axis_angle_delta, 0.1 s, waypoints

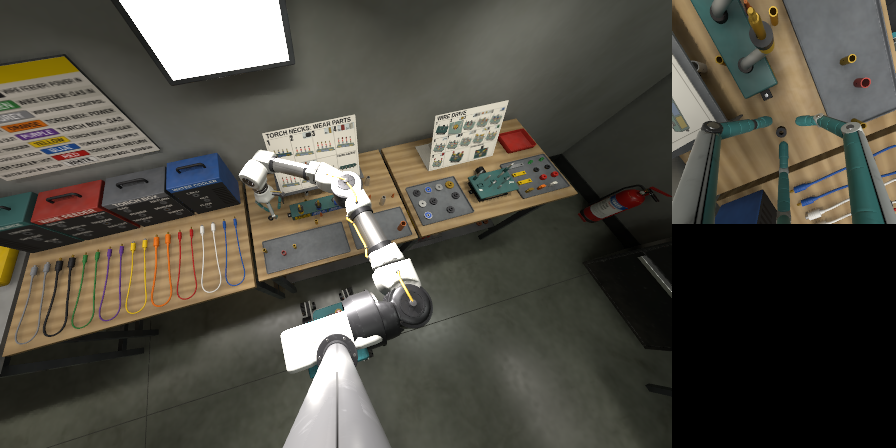R 602 117 115, -1 -2 -100, -55 84 -1, 41, tips 0 -27 199, 23 13 199, -24 13 200. Base. Camera 48 -21 1083, 38 -12 -92, -30 -95 0

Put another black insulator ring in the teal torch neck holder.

position: 2.3 4.0 -6.9; rotation: 0.10 -0.12 -0.99 7.0; gripper: 4.1; thumb: 0.0 0.0 0.0; index: -0.1 0.0 0.0; middle: 0.1 0.0 0.0
base: 0.0 0.0 0.0
